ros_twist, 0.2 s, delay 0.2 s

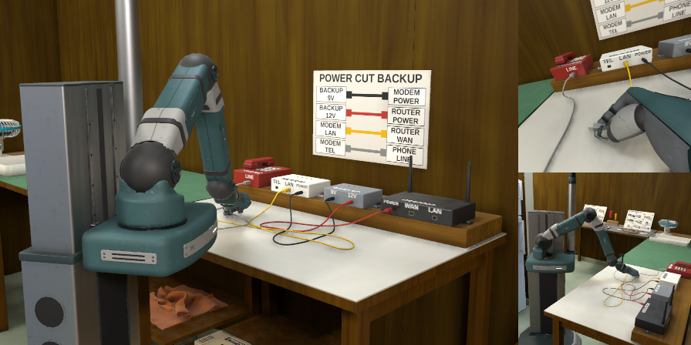R 22 662 15, -56 57 -60, 74 67 -6, 0, tips 12 38 125, 16 57 127, 7 46 62. Base. Camera 543 -1065 453, -23 96 -17, 97 24 -1

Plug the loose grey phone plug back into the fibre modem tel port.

twist: {linear: {x: 0.000, y: 0.000, z: 0.000}, angular: {x: 0.00, y: 0.00, z: 0.00}}
gripper: {position: 0.000}
thumb: {thumb_x: -0.010, thumb_y: -0.084, thumb_z: 0.025}
index: {index_x: -0.010, index_y: 0.092, index_z: 0.030}
middle: {middle_x: 0.000, middle_y: 0.000, middle_z: 0.000}
cmd_vel: {linear: {x: 0.000, y: 0.000}, angular: {z: 0.00}}
